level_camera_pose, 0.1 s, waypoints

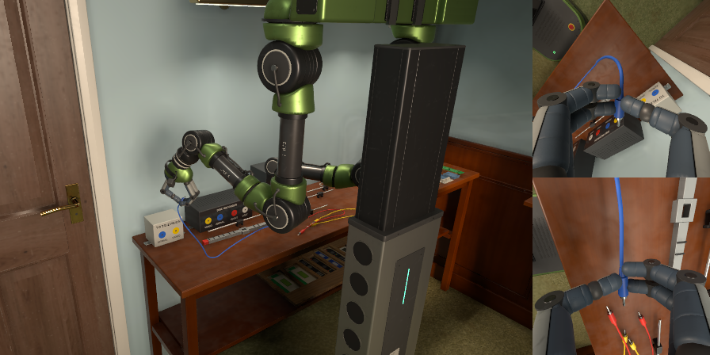R 51 758 1412, -19 98 11, -58 -20 79, 1, tips 0 -8 125, 12 9 130, -12 12 131. L -265 577 1212, -1 100 8, -98 -2 21, 1, tips 0 8 126, 12 -9 130, -12 -12 131. Base. Camera 820, 1 37 93, 100 -2 0
R513689603481598511442480579001t500500500i500500500m500500500 L434644553499600508402498521001t500500500i500500500m500500500 B500500500

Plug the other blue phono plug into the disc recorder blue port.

R518672610458588523434453558000t500520484i500481487m500478486 L433643552499599510400499501000t500480483i500519487m500522485 B500501500
